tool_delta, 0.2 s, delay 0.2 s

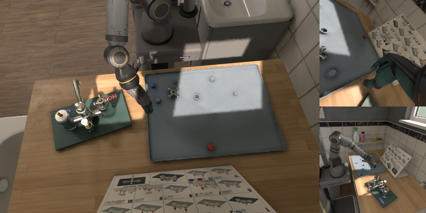R -73 667 303, 0 100 0, 57 0 -82, 21, tips 12 16 105, 13 63 105, 5 36 62. Base. Camera 1600, -3 91 41, 100 3 0

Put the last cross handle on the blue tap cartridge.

R585488521500501445500t500499500i500500500m500500500 B500500500
